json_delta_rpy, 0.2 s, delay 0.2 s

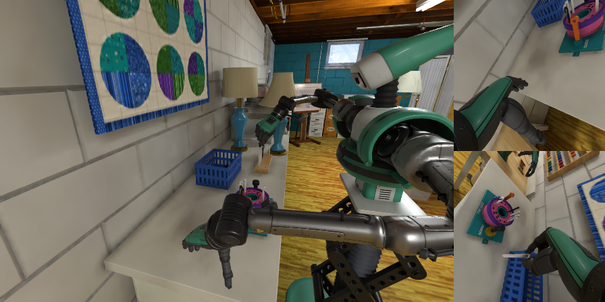R 417 -135 250, 36 -15 -92, 40 91 1, 1, tips 15 35 124, 16 57 125, 7 45 62, -10 42 56, -22 42 51. L 445 455 136, 0 1 -100, -77 63 1, 96, tips 15 17 120, 21 -111 122, 4 -112 123, -12 -112 118, -28 -109 99. Base. Camera 303 800 548, 28 -90 -34, -96 -29 -1

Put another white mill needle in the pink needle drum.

{"right": {"position": {"x": 0.8, "y": 46.7, "z": -2.8}, "rotation": {"roll": 0.6, "pitch": 0.2, "yaw": 7.8}, "grip": 0.00}}
